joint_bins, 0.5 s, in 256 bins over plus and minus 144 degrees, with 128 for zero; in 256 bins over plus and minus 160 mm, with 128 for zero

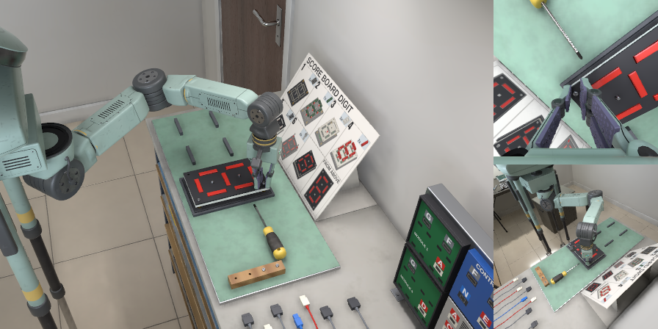R joints -39 97 80 93 82 99 73, 755 -78 67, 1 0 -100, -78 62 -1, 15. Torso joints 620. Base. Camera 333 -1082 1115, 26 69 -67, 94 -34 0

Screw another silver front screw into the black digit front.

129 131 131 126 126 126 74 31 128 128 128 128
